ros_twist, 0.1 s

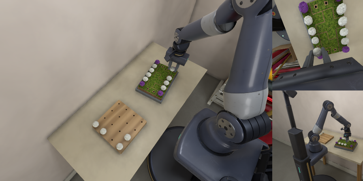R 405 -214 129, 0 1 -100, 99 13 0, 28. Base. Camera 228 332 770, 33 -40 -86, -78 -63 -1

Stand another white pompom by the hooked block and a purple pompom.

twist: {linear: {x: -0.005, y: -0.034, z: -0.079}, angular: {x: 0.00, y: 0.00, z: 0.00}}
gripper: {position: 0.019}
cmd_vel: {linear: {x: 0.000, y: 0.000}, angular: {z: 0.00}}
